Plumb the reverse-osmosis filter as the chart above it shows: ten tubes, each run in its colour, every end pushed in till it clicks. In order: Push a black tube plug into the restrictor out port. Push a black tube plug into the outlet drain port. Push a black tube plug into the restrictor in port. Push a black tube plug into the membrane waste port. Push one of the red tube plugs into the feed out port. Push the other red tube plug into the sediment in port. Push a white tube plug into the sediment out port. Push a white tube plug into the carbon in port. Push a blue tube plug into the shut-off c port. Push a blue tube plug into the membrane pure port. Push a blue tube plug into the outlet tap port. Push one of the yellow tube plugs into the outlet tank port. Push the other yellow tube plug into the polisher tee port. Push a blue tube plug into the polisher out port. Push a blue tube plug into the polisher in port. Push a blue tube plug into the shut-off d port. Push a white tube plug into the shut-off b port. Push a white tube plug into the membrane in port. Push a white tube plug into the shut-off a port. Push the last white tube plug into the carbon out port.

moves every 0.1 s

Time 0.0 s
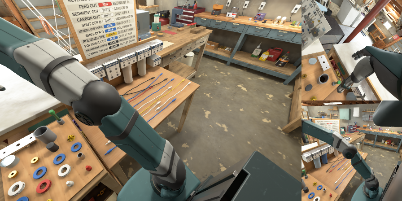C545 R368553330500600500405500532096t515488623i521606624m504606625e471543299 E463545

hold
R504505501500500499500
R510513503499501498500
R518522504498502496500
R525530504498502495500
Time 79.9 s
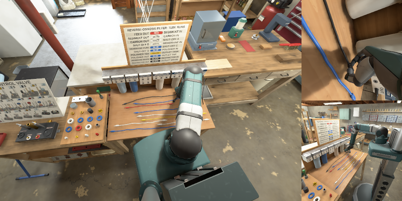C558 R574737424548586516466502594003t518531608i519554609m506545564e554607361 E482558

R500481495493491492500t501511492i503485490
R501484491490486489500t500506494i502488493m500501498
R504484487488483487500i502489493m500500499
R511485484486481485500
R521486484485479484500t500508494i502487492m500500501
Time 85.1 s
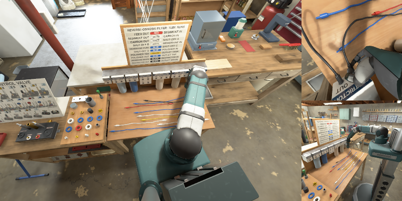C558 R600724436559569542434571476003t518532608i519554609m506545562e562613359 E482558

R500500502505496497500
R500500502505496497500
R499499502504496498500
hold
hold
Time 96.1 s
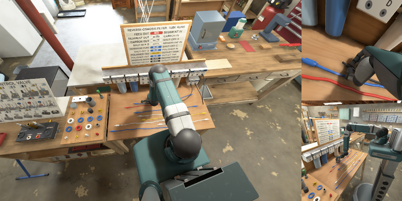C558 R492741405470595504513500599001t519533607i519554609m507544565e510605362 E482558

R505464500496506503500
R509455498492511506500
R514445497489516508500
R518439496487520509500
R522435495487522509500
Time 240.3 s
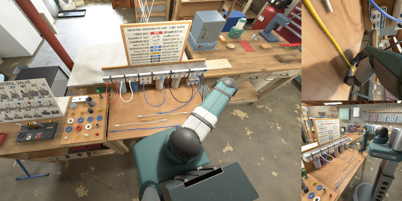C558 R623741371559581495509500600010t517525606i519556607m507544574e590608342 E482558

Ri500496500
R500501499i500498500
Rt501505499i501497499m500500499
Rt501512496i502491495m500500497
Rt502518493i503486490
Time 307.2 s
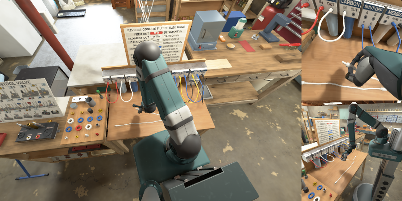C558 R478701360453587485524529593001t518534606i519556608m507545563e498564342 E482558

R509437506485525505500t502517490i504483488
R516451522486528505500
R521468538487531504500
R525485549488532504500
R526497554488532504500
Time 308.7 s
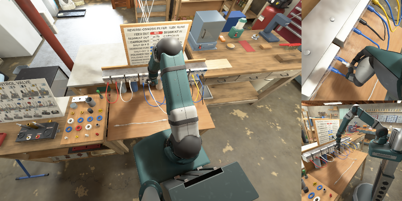C558 R495691416438577516578563502001t517535606i519556608m507545563e517564349 E482558

R500501502t502509495i502490494
Rt502506497i502492496
hold
hold
hold
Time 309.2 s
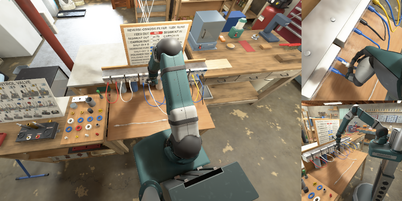C558 R495691416438577516578563502002t518534606i520557608m506546562e517565350 E482558

R499500503501500500500
R499500506
R499500508502501500500
R500501508
R499500508
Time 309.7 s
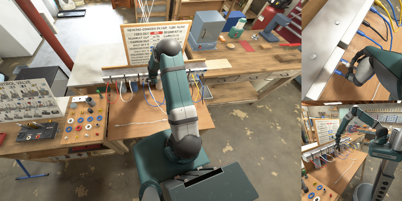C558 R495692420437576518577563503002t518534606i520557608m506546562e517566351 E482558

R499500508501500500500
R499500508
R500500507
R500499505t501508496i501490494m500499501
Rt501510495i501488493
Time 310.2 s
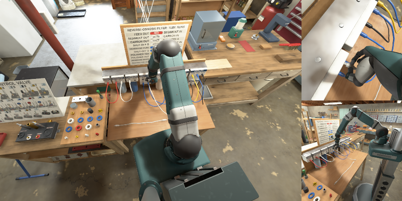C558 R494692422437576518577563503002t518534606i520557608m507545562e517568352 E482558

R499499503t502511494i501486491
R499499503500500500500t502513493i501485490
Rt503515492i502483489
Rt503517490i503482487
Ri503483488
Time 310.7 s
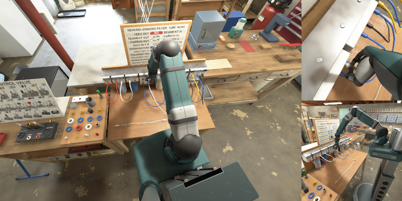C558 R494692423437576518577563503001t518534606i519556608m507545563e517568352 E482558

hold
hold
R500499503
R500498505
R500498507
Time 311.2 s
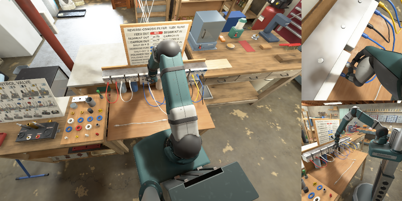C558 R494692423437576518577563503001t517535606i519556608m507545563e517568352 E482558

R499498508
R498497510
R498497511
R497497512
R497496513
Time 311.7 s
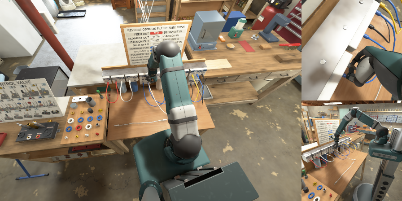C558 R494692425437576518577563502001t516535605i519557608m507545563e516569353 E482558

hold
hold
hold
hold
R499497506t502508496i502490495
R500497504t499500500i500499500
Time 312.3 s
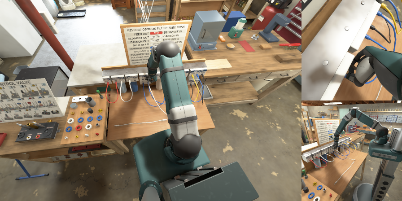C558 R494691426437576518577563502001t516535605i519557608m507545563e516570353 E482558

R501498502t500498500i500502500
R501498500500500500500t500495501i499503499
R502499497t500489500i499510498m500499503
R503497495t500484500i498519498m500499506
R508492493500501500500t500488500i498516499
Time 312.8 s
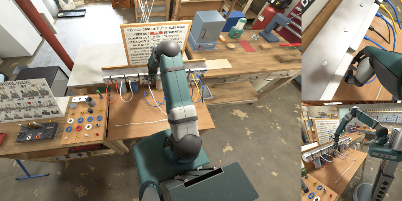C558 R495690425437576519577563503017t515525606i517569607m507544566e517568352 E482558

R513486489500502500500t501493501i499508500m500500506
R517483480500501500500m500500506
R519483471501497499500i500499501
R518486466503489498500
R518490464506481496500i500499500
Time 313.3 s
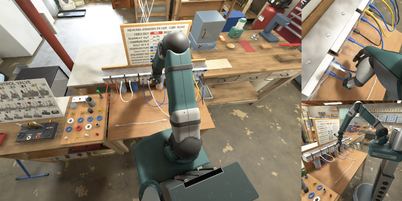C558 R503683413437576518578562508027t516518607i516576608m506543574e521556345 E482558

R521494460508475494500
R525498457509471492500
R531507457509471490500
R536517459509471488500
R539525463509471486500
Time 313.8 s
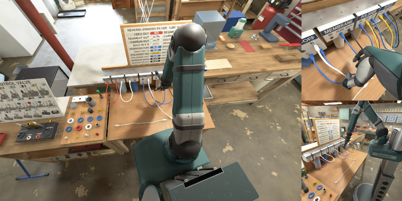C558 R517685392445583501571546554027t516518607i516576607m506544574e529548338 E482558

R540530466509472485500
R541532467509473483500
R541532467509474481500
R540531468508475480500
R538530469506477480500
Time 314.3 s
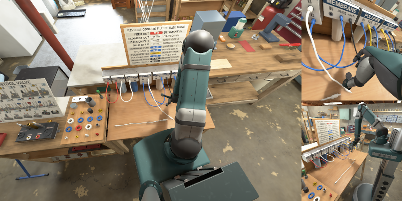C558 R538701374474596495545517588027t516518607i516576607m506544574e541558346 E482558

R535528472502480481500
R531525475499482483500
R526521479496485486500
R522517483495488489500
R518514487495494494500
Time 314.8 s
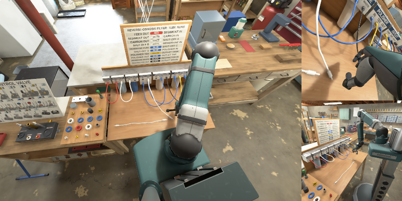C558 R553713362503599490520510597027t516518607i516576607m506544574e553571352 E482558

R515510490495499497500
R510506494
R505503497
R502501499499500500500
hold
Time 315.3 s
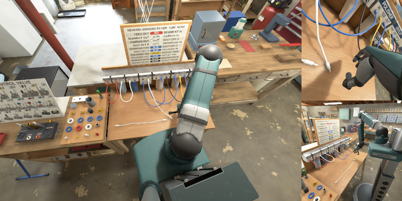C558 R558716359506599485519514597027t516518607i516576607m506544574e558573352 E482558

hold
hold
hold
R498504499502502501500t500502500i500498500
R496509499504504502500t500508498i501492498m500500499
R493515498506507503500t500503499i500498499m500500501
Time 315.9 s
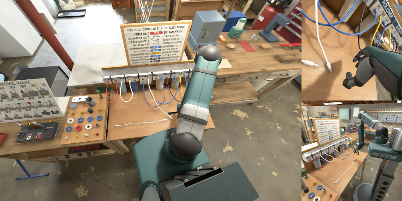C558 R557718359504599487522512597024t516520606i517573607m506544574e558576353 E482558

R492518497508508503500t501509498i501492498m500500498
R491519497508508504500t501500501i500500502m500500501
R491518497508507504500t500501500i500495500m500500499
R493515497506505503500t500497501i500503501m500500501
R495511498504502502500
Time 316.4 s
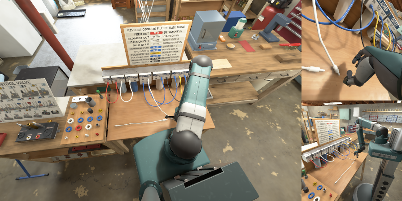C558 R553727358497600500533501594017t517524606i517568607m507544573e557591358 E482558

R497507499
R498503500501500500500
R499501500
hold
hold
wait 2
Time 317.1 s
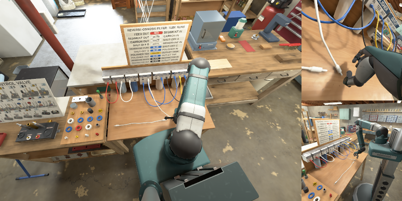C558 R552729358497600501534500594020t517523606i517571607m506544574e557594359 E482558

R495505501499496499500t501505500i500496500
R489510502499491497500
R485515502499488495500i500496500
R485517503499487495500t500502500i500496500
R489519502499490496500i501496500
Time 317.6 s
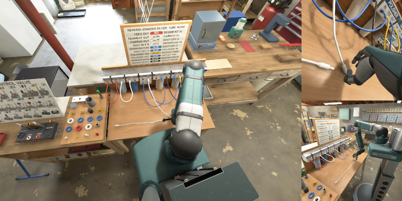C558 R547734359503600500519500598013t518528606i517567607m507544574e551599362 E482558

R495519501t499497500i500496500
R498512500t499496500i500496500
R499504500500500500500i500496501
Rt500498500i501496500
R500500500i500495500
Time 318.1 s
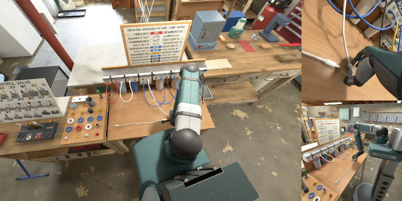C558 R546739359504600499515500599013t517524606i518561608m507544574e550605363 E482558

Ri500495500
Ri500495500
Ri501495500
Ri501495500
Rt500503500i500498499
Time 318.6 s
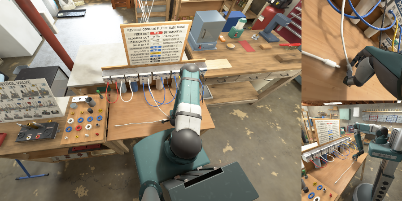C558 R546739359504600499515500599010t517524606i519554608m507544574e550605363 E482558

Rt501510497i502493495m500500498
Rt502517494i503488491m500500497
Ri502487491m500500497
Rt501514493i502483489m500500497
Rt501513494i502490494m500500497
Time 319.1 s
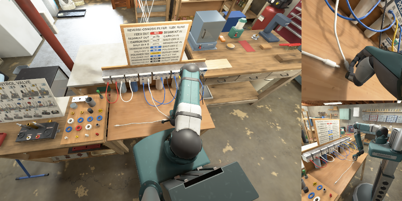C558 R546739359504600499515500599000t518536603i520547604m507544570e550605363 E482558

Rt501514494i502489493m500500497
Rt501515493m500500497
Rt502516492i503488491m500500497
R500501500m500500497
R500500500t502516491m500500497
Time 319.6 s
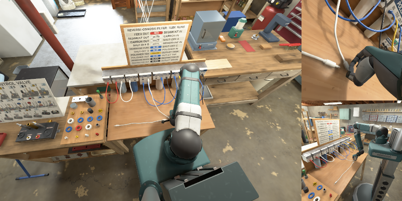C558 R546739359504600499515500599000t518537605i520547606m507544566e550604363 E482558

hold
Ri503488490m500501498
Rt502515490
Ri503489490
Rt502513492i503490492
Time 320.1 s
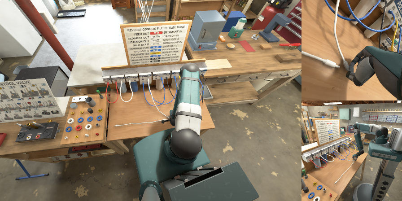C558 R546739359504600499515500599000t518538605i520547606m507545563e550604363 E482558

R500500500t501511494i502492493
R500499500t500503499i500503499m500500503
R500498500t499491501i498517502m500497506
R500497500t499487502i497521502m499499510
R501494500t499487503
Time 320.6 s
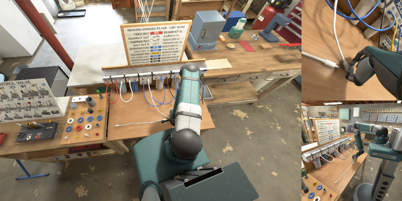C558 R546738359504600499515500599005t517532605i518561607m507543569e550604362 E482558

R502488500500501500500t500492502m500501505
R505481499500502500500t500496500
R509476499500503500500i500501500m500500501
R510476499500504500500
R509480498500503500500
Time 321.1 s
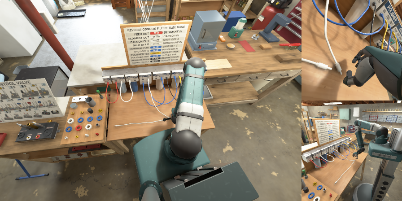C558 R549729359504600499519500598018t517524606i517570608m506543574e552594361 E482558

R507487498500502500500
R504493500
hold
hold
hold
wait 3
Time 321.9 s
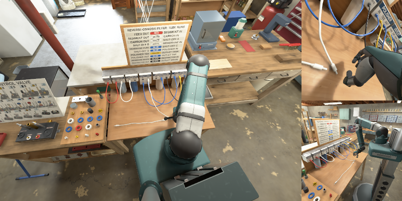C558 R550725358504600499521500598018t517523606i517570608m506543574e554590359 E482558

R493508500500497500500t500505500i500495500
R484518501500494499500
R479526502500491499500i501495500
R479528503500491499500i501495500
R486525501t501501500i501495500
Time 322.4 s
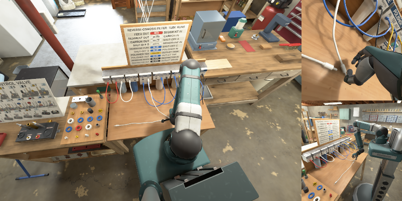C558 R544734359506600499510500599011t517528606i518564608m506543574e547600362 E482558

R493520500500497500500t500502500i500495500
R497512500500499500500t500503500i500495500
Rt500504500i500495500
Rt500501500i501495500
Rt501505497i501494497m500500499
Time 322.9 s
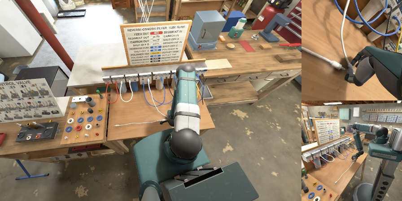C558 R542740359506600500508500600005t517531607i518558608m506543574e545606363 E482558

Rt501513493i502489492m500500497
Rt502519490i503485489
Rt502517490m500500497
Rt502520489i504483490m500500497
Rm500500497
